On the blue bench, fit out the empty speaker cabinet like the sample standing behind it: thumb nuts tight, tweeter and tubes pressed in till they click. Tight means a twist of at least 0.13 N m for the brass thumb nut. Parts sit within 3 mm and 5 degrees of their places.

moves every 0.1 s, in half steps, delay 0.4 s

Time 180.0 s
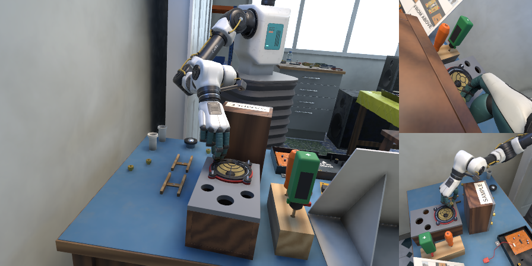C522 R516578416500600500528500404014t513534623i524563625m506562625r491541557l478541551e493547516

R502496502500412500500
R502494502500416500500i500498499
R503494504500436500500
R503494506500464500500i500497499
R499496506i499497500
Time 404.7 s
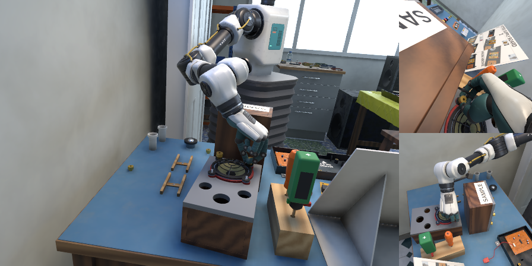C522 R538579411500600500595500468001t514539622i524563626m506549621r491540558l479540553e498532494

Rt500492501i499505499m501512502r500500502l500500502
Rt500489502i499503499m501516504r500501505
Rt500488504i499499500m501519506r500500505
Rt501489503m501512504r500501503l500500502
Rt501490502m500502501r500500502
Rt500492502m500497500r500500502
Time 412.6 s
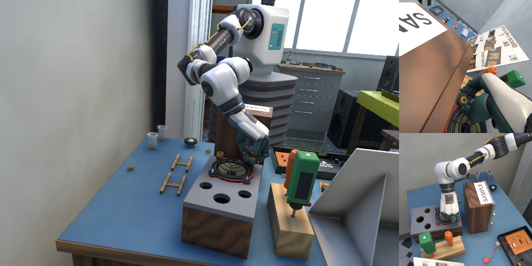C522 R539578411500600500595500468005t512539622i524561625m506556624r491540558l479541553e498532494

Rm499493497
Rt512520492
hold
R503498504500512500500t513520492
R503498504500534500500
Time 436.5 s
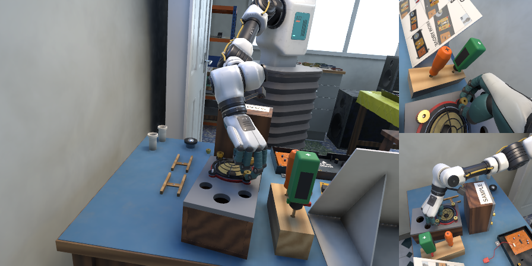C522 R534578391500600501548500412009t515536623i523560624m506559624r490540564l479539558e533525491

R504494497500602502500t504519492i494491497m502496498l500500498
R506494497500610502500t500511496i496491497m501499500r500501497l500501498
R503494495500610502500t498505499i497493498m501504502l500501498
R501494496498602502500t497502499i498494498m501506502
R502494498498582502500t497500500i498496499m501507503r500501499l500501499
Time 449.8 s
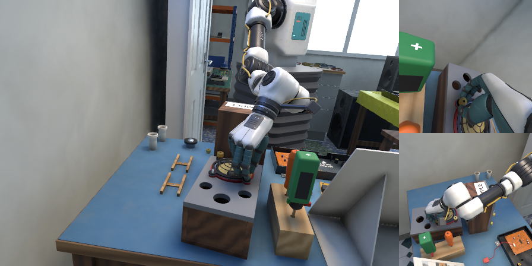C522 R534577391499600500436500423014t514533623i524563625m506562624r490543556l478542551e550533492

R500496502500414498500
R501496504500422498500i499497499
R501496504500448498500
hold
R501496506500494498500i500497499
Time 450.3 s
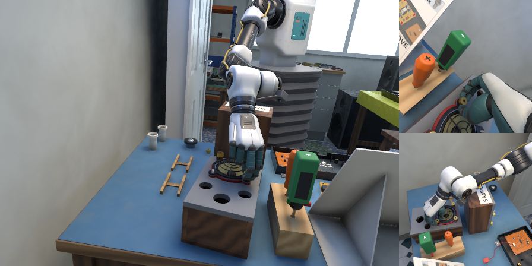C522 R534577391499600501516501401013t514534623i524563625m506562624r490543556l478542551e534531495

hold
R501496504500500500500
hold
hold
hold
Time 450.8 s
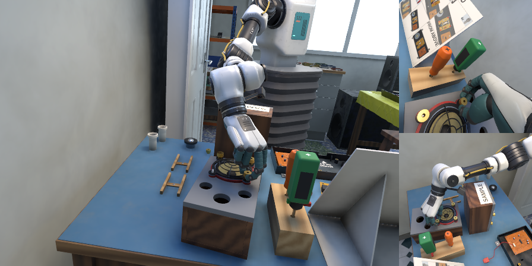C522 R534577391500600500551500414013t514534623i523562625m506562624r490543556l478542551e533524490

R501494506500502500500t501502500i499500500r500498510l501497509
R501494506500508500500t502513496i499495499m500495498r500498507l501498506
R501494506500532500500t503520493i499492498m500491497r500499503l501499503
R503496504498558500500t503520492i499489496m499490496r500500497l501501498
R503496504498576500500t503522490i498487495m499490495
R503496504498584500500t503524489i497486495m499489495r500500497l500501498
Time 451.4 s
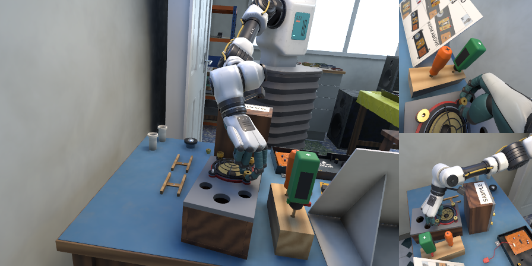C522 R534578391500600500551500414013t514534623i523561624m506562624r490542557l478541552e533524490

R502494502500592500500l500500498
R502494502500600500500t503524489i497486495m500488495r500501497l500500498
R502496502500608500500t503523490m500489496l500501498
R502496502500610502500i498486495l500501498
R502494502500606502500t503522490i498487495m500490496r499501499
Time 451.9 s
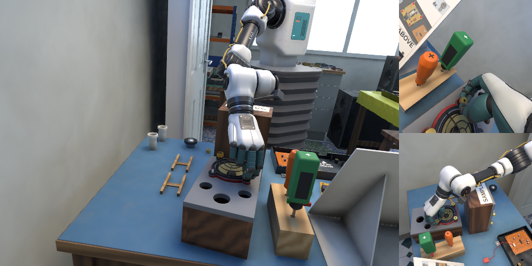C522 R534578392500600500508500400007t515538623i524561624m506560623r490541560l479540555e534532496

R500494502500592502500t502520492i498488496m500491496l500501499
R500494502498562502500t502518493i498490496m500493496
R501494504498530502500t502516494i498491497m500493497r500501499
Rt502515494i499492497m500494497
R499494504500500500500t502514495m500494498
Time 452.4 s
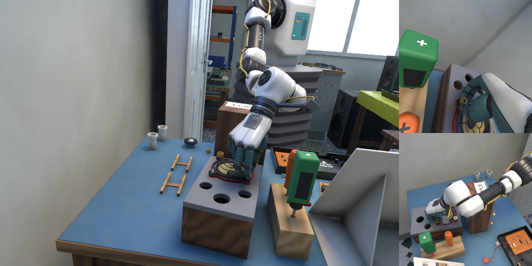C522 R534578391500600500430501428007t514537623i524560625m506559624r490542557l478541551e552532491

hold
Rt502516494i498491497
Rt501509497i499495498m500496498
R501496504500498500500t500501500i500499500m500500499
R499496504500482500500t500498500i500502500m500502500
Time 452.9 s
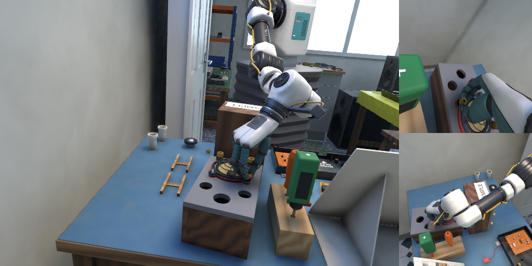C522 R535577391499600500413499451008t514537623i524560625m506560624r490543556l478542551e559527485

R499496504500452500500t500498500i500503500m500502500
R499496504500426500500i500502500
R499496504500406500500m500501500
R499496504500392498500i500499500
R499494504500388498500
R501494504500394498500
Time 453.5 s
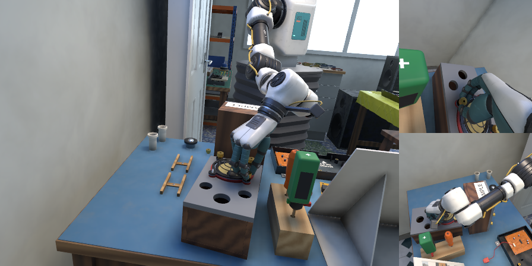C522 R534577391500600500420500440013t514534623i524562625m506561624r490543556l478542551e556530488

R503494504500402498500i500498500
R502496502498410498500
R502494502498416498500i499497499
R500494502500430500500m500499500
R501494504500456500500
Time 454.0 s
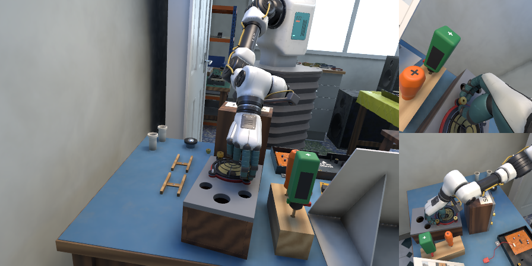C522 R534578392500600501490501401014t514534623i524563625m507562624r490543556l478542551e537534496

hold
hold
R499494504500500500500
Ri500499500
R501496504
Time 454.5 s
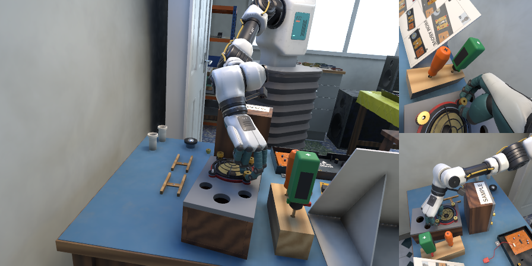C522 R534577391500600500549500413013t514534623i524561624m506562624r490543556l478542551e533524490

Rt501499501i500502501m500499501r500498505l501498504
Rt501507498i499498499m500497499r500497509l501497508
R501496506500504500500t503518494i498492498m499492497r500498506l501498505
R503496506500524500500t503526489i498487495m499488494r500501500l501500500
R503496504498552500500t503520492i498489497m499490496r500500497
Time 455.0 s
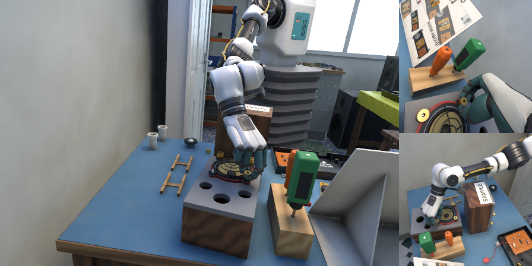C522 R534577391500600500551500414013t514534623i524562625m506562624r490543556l478542551e533524490

R503496504498572500500t503522490i498488495m500490495r500500497
R503496504498582500500t503523490m500490495r500501497l500500498
R503496504500588500500r500501497l500500498
R502496502500596500500l500500498
R502496502500606500500r500501498l500501498
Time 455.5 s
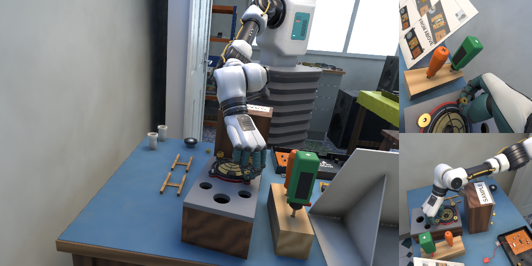C522 R534578391500600500537501407008t515537623i524561624m506560624r490541561l479540555e532528493

R502494502500612500500
R502494502500608502500
R502494502500600502500t502522490i498489496r499501499l500501499
R500494502498572502500
R500494502498538502500t502521491m499491496
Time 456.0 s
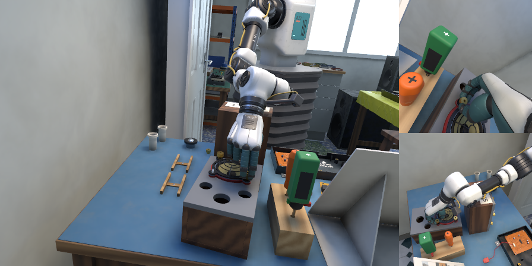C522 R534578392500600500464500407008t515537623i523561624m506559624r490542557l479540552e542535495

R499494504
R499494504
R499494504500500500500
Rt501514495i499493498m500494498
R499494504500498500500t500504498i500498499m500498499
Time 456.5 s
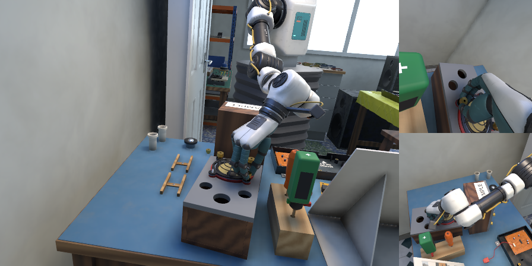C522 R535578391500600500413500450008t515537623i523561624m506560624r490543556l478542551e559527486

R499494504500488500500t500499500i500501500m500501500
R499496504500462500500t500498500i500502500m500502500
R499496504500434500500
R497496505500410500500
R499496504500394498500i500499500
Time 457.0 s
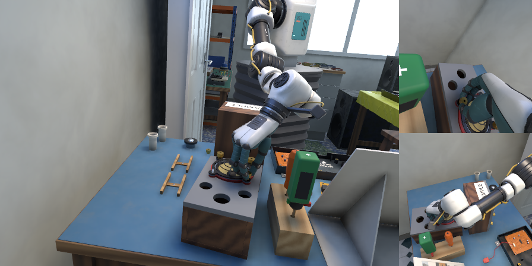C522 R535578391500600500413500450009t515536623i524561624m505560624r489543556l478542551e559527485

R499496504500388498500i500498500m500499500
R501494504500392498500t500502500
R503494504500400500500t500501500i499497500
R502494502500408500500i499496499
R502494502498414498500
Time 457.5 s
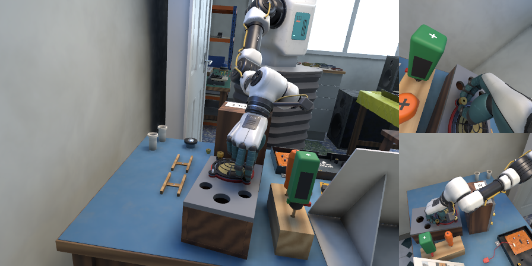C522 R534578392500600500460500409013t515534623i524563625m505562624r489543556l478542551e546535494

R500496502500422498500
R501494504500446498500
Rt499502499i500497498m500500499
Ri500496499
hold
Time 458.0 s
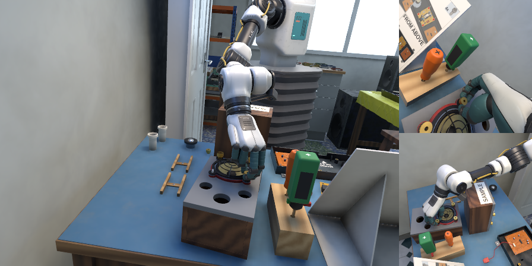C522 R534578391499600500535500406012t515534623i523562625m505561624r489543556l478542551e533529494

hold
Ri499497499
R501496504t501502500i500498500m501501501r501497510l501497509
Rt502514496i499493498m501495499r501498508l501497507
R501496504500506500500t503519493i499491497m501492497r500499503l501499503
R501496504500530500500t502521492i498490496l501501498
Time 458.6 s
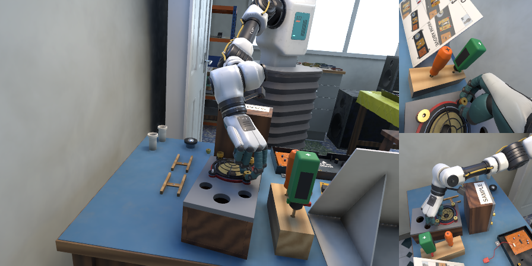C522 R534578391500600500551500414012t515534623i524561625m505561624r489543556l478542551e533524490

R503496504498556500500t503522491i498488496m499491496
R503496506498574500500t503525489i497487495m499490495r500500497l500500498
R503496504498584500500t504526488i497486495l500500498
R502496502500590500500m500489495r500501497l500500498
R502496502500600500500t502523489m500490495r500501497l500501498
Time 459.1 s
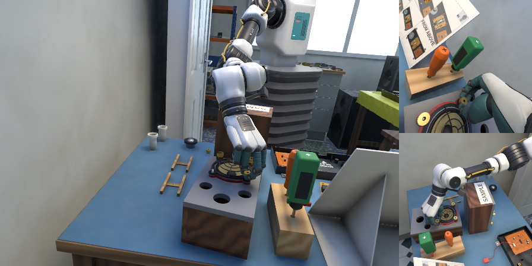C522 R534578391500600501540501409009t515536623i524561625m506560624r490541561l479540555e533525491

R502496502500608500500t502525488i498485494l500501498
R502496502500612502500
R502494500500606502500t501523489m500492496r500501499l500501499
R502494500500596502500t500522490i498487495m500492497
R500494502500566502500
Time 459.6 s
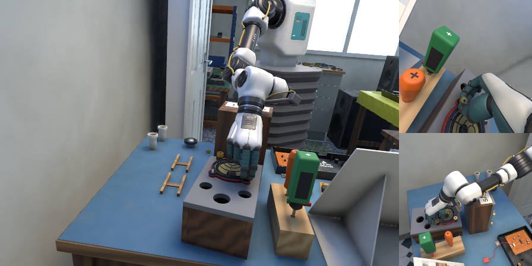C522 R534578392501600500470500405008t516537623i523561625m506559623r490542557l478541552e539535496

R501494504500532502500
R499494504t502521491i498489496m500492496
Rt502520491
hold
Rt501512496i499494498m500496498
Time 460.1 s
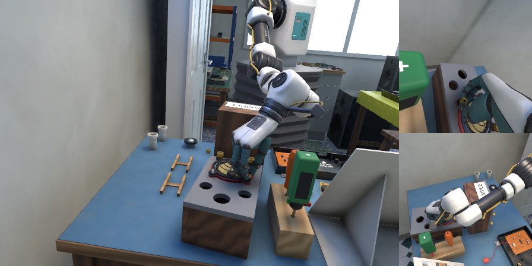C522 R535578391500600500414500449008t515537623i524560624m506560624r490542556l478542551e558527486

R499494504500498500500t500502500i500499500m500499500
R499494504500484498500t500498500i500502500m500502500
R499496504500456498500
R499496504500428500500
R499496504500408500500
R499496504500394500500
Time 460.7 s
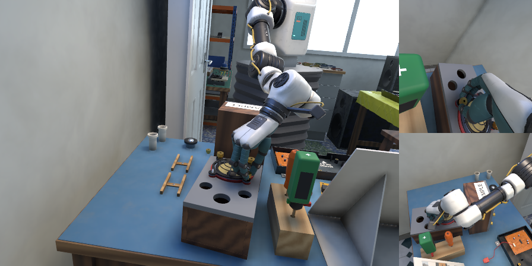C522 R534578391499600500414500450010t515535623i524561625m506560624r490542556l478542551e559527485

R499496504500390500500m500499500
R501496504500394500500
R500496502500400498500i500499500
R500496502500408498500i500498500
R500494502498416498500
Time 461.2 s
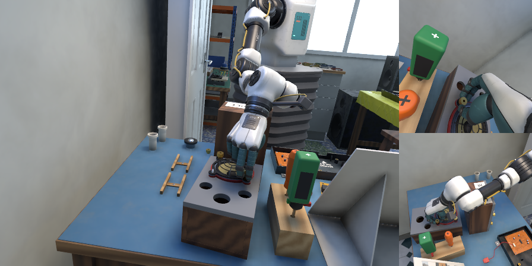C522 R534578392500600501463500407013t515534623i524563625m506562624r490542556l478542551e545535494

R503494504500426498500
R503494504500452498500
Ri499498499
hold
Ri500500499
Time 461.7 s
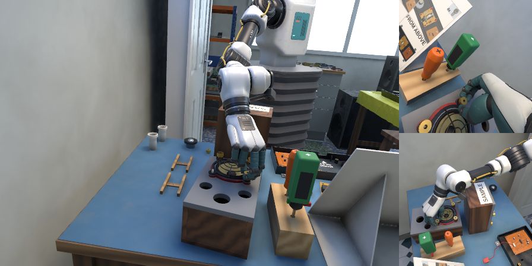C522 R533578391499600500537500407013t515534623i524563625m506561624r490542556l478542551e533529494

Rt500499501i500503501m500503502r500499502l500499502
R501496504t502514495i499493498m500494498r500498508l501498507
R501496504500502500500t504531486i497484495m500486494r500499506l501498505
R503496504500522500500t506541476i496477491m499479489r500500501l501500501
R503496504500550500500
R503494504498570500500t505538478
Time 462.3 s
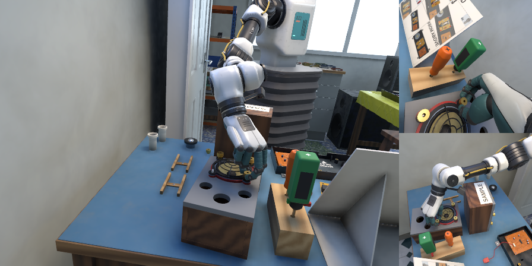C522 R534578391500600500551500414013t515534623i524563624m506561624r490542556l478542551e533524490

R503496506498582500500t504535480i500479491m498484492r500501497l500501498
R505496505500588500500t503532483i501480492m498487493
R505496503500596500500t502527487i501484494m499489495l500501498
R504496501500606502500t502523490i499486495m500491496r499501498l500501498
R502496502500614502500t501519492i498489496m500492496
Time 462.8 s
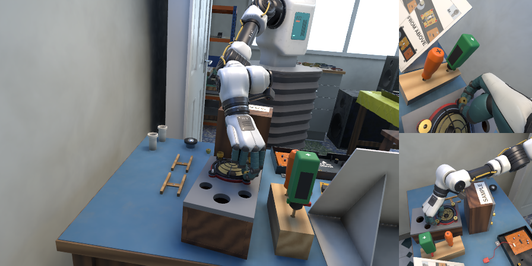C522 R533578391500600500527500404008t516537623i519562625m507558623r490541560l479541554e532529494

R502496502500608502500t501517494i498491497m500493497
R502496500500600502500t501515495i498492498m500494498r500501499l500500499
R502494502500576502500t501514495i499493498m500495498
R503494504500542502500
Rt501513495
